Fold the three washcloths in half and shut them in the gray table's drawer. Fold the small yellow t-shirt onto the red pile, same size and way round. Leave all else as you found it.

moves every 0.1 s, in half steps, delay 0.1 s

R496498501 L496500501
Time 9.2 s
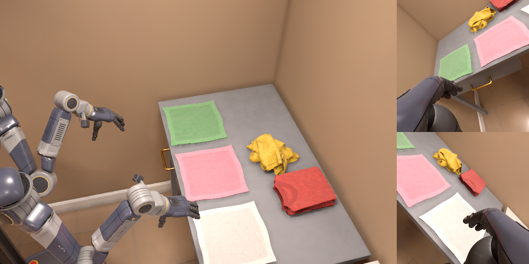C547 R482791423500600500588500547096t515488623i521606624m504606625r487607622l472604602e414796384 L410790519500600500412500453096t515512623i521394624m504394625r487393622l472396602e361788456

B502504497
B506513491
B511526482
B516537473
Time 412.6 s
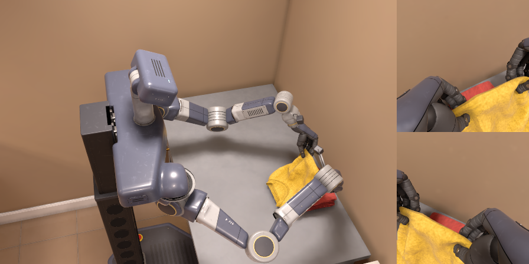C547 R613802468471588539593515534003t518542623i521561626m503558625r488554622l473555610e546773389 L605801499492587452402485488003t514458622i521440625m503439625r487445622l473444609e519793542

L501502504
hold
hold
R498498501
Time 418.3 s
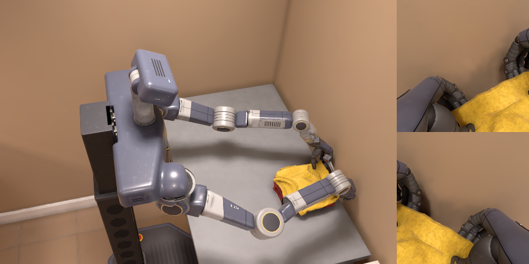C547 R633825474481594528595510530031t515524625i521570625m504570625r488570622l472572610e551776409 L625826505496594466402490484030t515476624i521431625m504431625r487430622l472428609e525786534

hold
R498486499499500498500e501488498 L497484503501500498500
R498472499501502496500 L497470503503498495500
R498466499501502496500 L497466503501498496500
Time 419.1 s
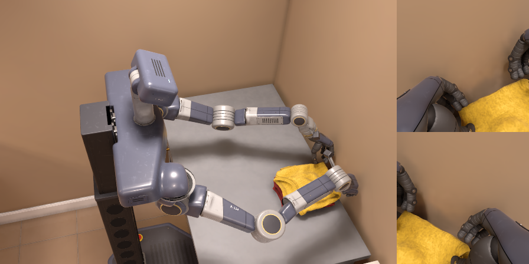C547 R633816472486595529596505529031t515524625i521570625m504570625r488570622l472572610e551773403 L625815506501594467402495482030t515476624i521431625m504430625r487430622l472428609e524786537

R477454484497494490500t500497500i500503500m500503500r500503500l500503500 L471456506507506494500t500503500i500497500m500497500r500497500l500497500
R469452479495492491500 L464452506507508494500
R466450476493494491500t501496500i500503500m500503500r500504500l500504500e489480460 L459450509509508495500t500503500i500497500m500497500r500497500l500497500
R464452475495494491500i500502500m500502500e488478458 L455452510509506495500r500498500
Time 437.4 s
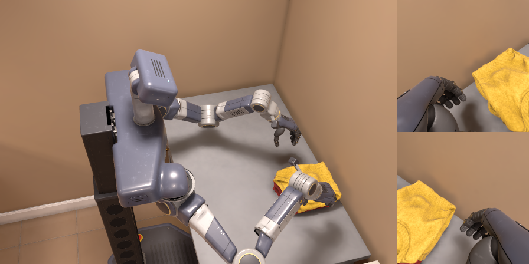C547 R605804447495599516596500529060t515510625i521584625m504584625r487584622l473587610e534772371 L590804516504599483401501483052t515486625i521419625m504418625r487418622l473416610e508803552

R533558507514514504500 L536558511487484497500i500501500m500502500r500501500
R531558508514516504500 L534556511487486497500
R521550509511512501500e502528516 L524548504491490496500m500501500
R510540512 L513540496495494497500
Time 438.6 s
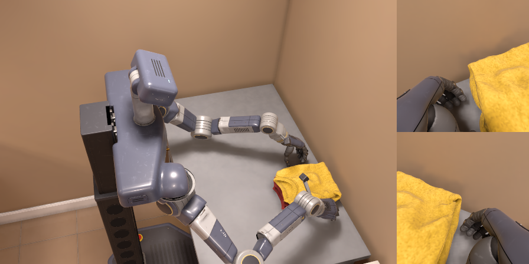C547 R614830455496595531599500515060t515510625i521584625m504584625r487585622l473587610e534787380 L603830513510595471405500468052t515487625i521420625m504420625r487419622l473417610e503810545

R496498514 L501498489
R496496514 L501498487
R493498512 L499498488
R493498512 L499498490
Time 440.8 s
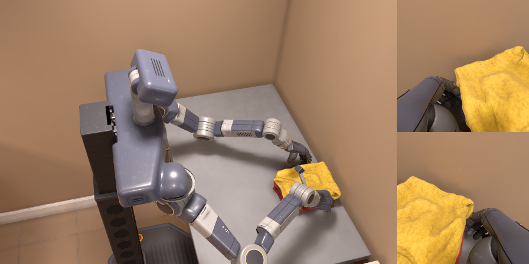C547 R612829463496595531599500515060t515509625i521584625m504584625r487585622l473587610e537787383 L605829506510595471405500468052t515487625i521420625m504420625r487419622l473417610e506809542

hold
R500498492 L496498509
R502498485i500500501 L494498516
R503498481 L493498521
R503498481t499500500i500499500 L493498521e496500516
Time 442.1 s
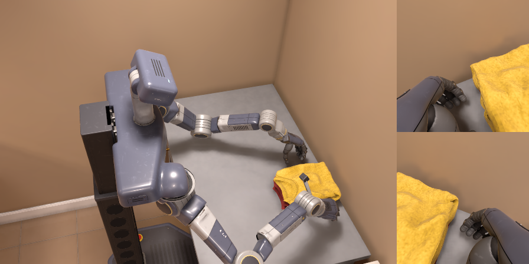C547 R614826451495596528599500517061t515509625i521585625m504584625r487585622l473586609e534784377 L600825516509596473404500471052t515487625i521420625m504420625r487419622l473417610e503809548

R480438479482482497500 L470440511518518503500
R474434482482482497500t500496500i500504500m500504500r500504500l500502501e505452482 L468434505516518504500t500504500i500495500m500496500r500496500l499496500
R470434488486486496500e503452482 L465434500514514504500t500505500i500494500m500495500r500495500l500497500
R465436495491488496500t500496500m500504500r500504500 L462436492511512503500t500504500i500496500m500496500r500497500l500497500
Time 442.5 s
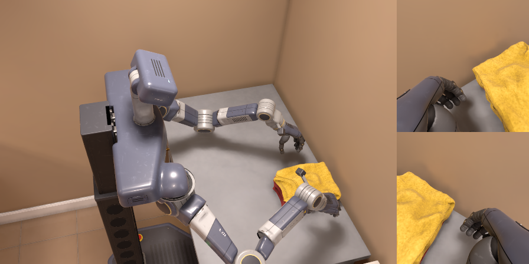C547 R609812447496599515596500529066t515506625i521587625m504587625r487588622l472589609e534774372 L594812518503599484402500483057t515489625i521416625m504417625r487416622l472414610e507804551

R462438498491488496500t500494500i500506500m500506500r500506500l500506498 L463438486511512501500t500508500i500493500m500493500r500493500l500494499
R461440501491490496500t500496500i500504500m500504500r500504500l500506498 L462440482509510502500t500504500i500497500m500497500r500497500l500496499
R459440503491490498500t500492500i500508500m500508500r500508500l500508497 L461440480509510502500t500511500i500490500m500490500r500489500l500491497
R461440503493490498500t500496500i500504500m500504500r500504499e500458492 L462440482509510502500t500504500i500497500m500496500r500496500l500497499e522466506
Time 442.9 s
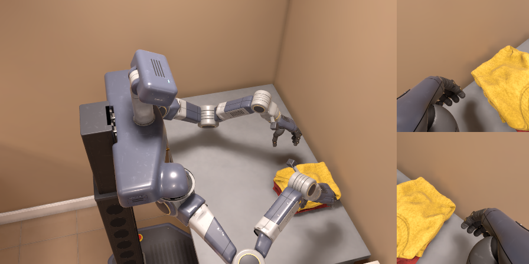C547 R601799446497600508593499537077t515501625i521593625m504593625r487594622l472594607e533767369 L585799515501600491400501491070t515496625i521410625m504411625r487410622l473409609e511799552

R461440503493490496500t500491499i500505501m500509500r500509499l500507497 L460440482509510502500t500511500i500489500m500489500r500489500l500493497
R460438505491490496500t500496500i500504500m500505500r500504500l500504498 L459440480509510502500t500504500i500496500m500496500r500496500l499495498
R459440503491490498500t501491498i500509499m500510500r500509500l499507496 L461440480508510500500t500511498i500489499m500488500r500489500l500493496
R463444502493490498500 L464444483508510500500i500492499l499493497
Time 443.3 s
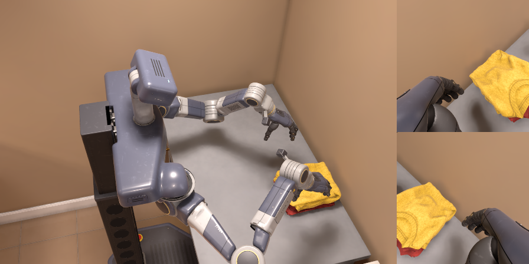C547 R592786446499600502590500544094t515493624i521601625m504601625r487602622l473599605e533758368 L577786511501600498400501498089t515505625i521401625m504401626r487400622l473403606e516791552

R476466503496494499500 L476466490r500493499l499493496
R490488503 L491488496
Rt500499500
hold
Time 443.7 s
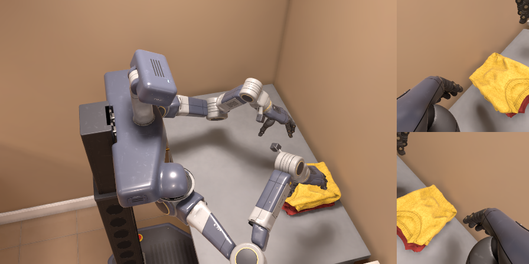C547 R590781447500600500589500546096t515488623i521606624m504606625r487606622l472601604e533756368 L574781509500600500400500501096t515512623i521396625m504394626r487394621l473399604e518788551

hold
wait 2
R496498499
hold
hold
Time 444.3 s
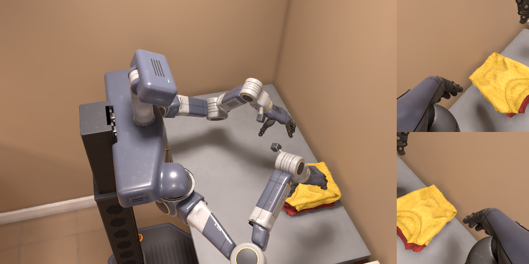C547 R590781446500600500589500546096t515488623i521606624m504606625r487606622l472601604e533756368 L574782509500600500400500501096t515512623i521396625m504394626r487393621l472399604e518788552

hold
hold
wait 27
B497500500
B488500500
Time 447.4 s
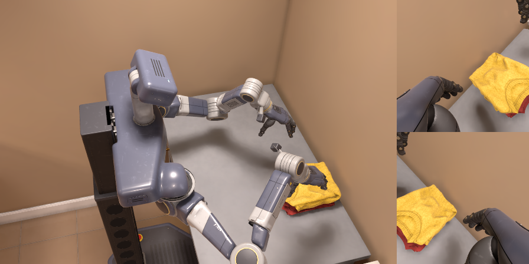C547 R589782446500600500589500546096t515488623i521606624m504606625r487606622l472601604e532756367 L574782509500600500400500501096t515512623i521396625m504394626r487393621l472398603e518788551

B477500500
B466500500
B456500499
B447500499
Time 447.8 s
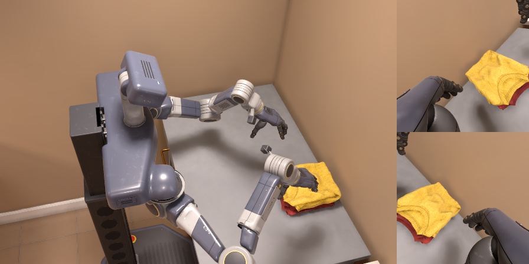C547 R576782443500600500589500546096t515488623i521606624m504606625r487606622l472601604e518756364 L561782506500600500400500501096t515512623i521396625m504394626r487393621l472397603e504788548

B441500500
R499500502 B437500500
B436500499
B436500499
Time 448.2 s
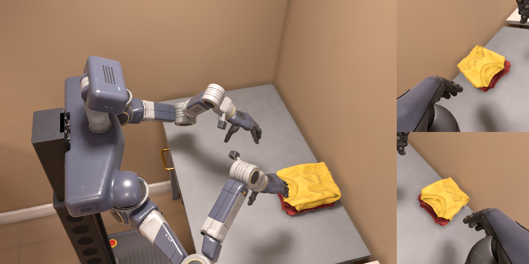C547 R545781436500600500589500546096t515488623i521606624m504606625r487606622l472601604e492756358 L531781499500600500400500501096t515512623i521396625m504394626r487393621l472397603e478788542

B438500500
B442500500
B448500499
B456500499
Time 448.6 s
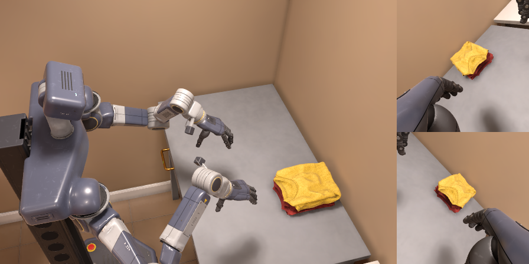C547 R523781431500600500589500546096t515488623i521606624m504606625r487606622l472601604e467756352 L509781493501600500400501501096t515512623i521396625m504394626r487393621l472397603e453788536

B465500500
B476500500
B487500500
hold
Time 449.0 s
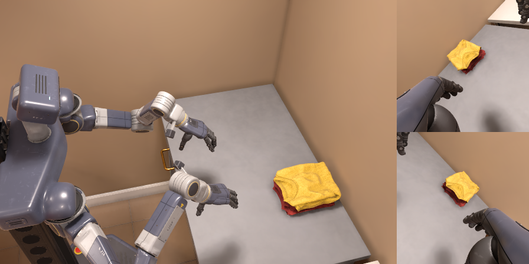C547 R512781428500600500589500546096t515488623i521606624m504606625r487606622l472601604e456756350 L497781491501600500400501501096t515512623i521396625m504394626r487393621l472397603e442788534

hold
hold
hold
hold
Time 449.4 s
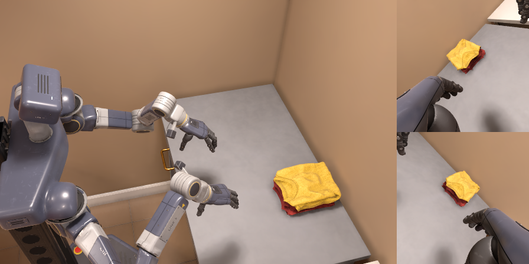C547 R513782428500600500589500546096t515488623i521606624m504606625r487606622l472601604e456756350 L499782491500600500400500501096t515512623i521396625m504394626r487393621l472397603e442788534

hold
hold
hold
hold
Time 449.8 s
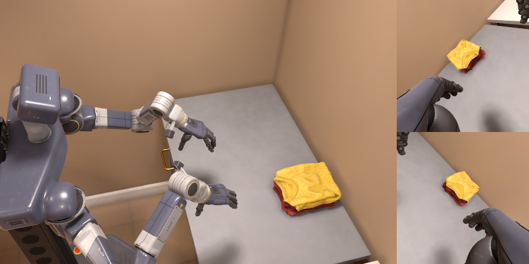C547 R513782428500600500589500546096t515488623i521606624m504606625r487606622l472601604e456756350 L498782491500600500400500501096t515512623i521396625m504394626r487393621l472397603e442788534

hold
hold
hold
hold
hold
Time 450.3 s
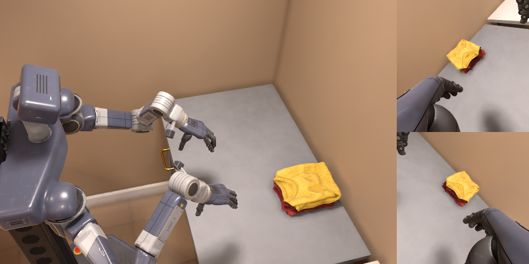C547 R513782428500600500589500546096t515488623i521606624m504606625r487606622l472601604e456756350 L498782491500600500400500501096t515512623i521396625m504394626r487393621l472397603e442788534

hold
hold
hold
hold
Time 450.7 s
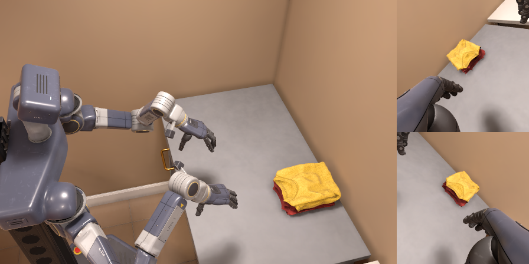C547 R513782428500600500589500546096t515488623i521606624m504606625r487606622l472601604e456756350 L498782491500600500400500501096t515512623i521396625m504394626r487393621l472397603e442788534

hold
hold
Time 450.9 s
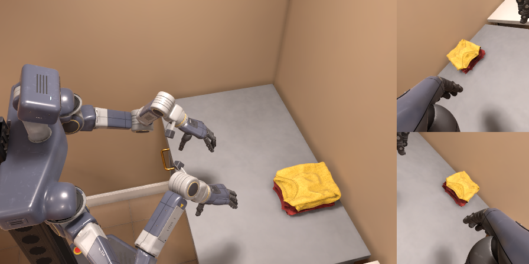C547 R513782428500600500589500546096t515488623i521606624m504606625r487606622l472601604e456756350 L498782491500600500400500501096t515512623i521396625m504394626r487393621l472397603e442788534

hold
hold
hold
hold
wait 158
done
